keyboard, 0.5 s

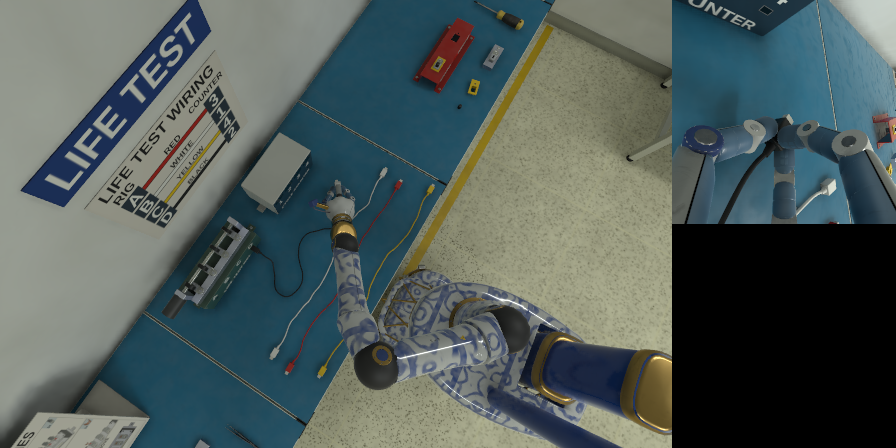R 7 1086 381, -8 52 85, 84 -42 34, 6, tips 0 -15 146, 3 2 140, -13 8 146. Base. Camera 1139, 0 97 23, 100 0 0

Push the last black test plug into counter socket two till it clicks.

> a26 r6 s25 i1 q19 j1 x6 thumb 0 1 -1 index -1 -1 -1 middle 2 -2 -2
